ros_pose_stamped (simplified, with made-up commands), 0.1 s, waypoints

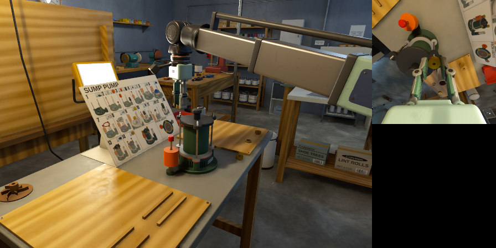R 808 -199 206, 0 0 -100, 88 -48 0, 27. Base. Camera 372 487 406, 49 -81 -32, -86 -52 2
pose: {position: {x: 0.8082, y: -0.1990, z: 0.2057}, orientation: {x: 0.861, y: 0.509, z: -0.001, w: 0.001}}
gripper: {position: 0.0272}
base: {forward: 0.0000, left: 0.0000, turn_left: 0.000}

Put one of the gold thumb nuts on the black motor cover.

pose: {position: {x: 0.8082, y: -0.1990, z: 0.1957}, orientation: {x: 0.864, y: 0.504, z: 0.001, w: 0.000}}
gripper: {position: 0.0000}
base: {forward: 0.0006, left: 0.0002, turn_left: 0.000}
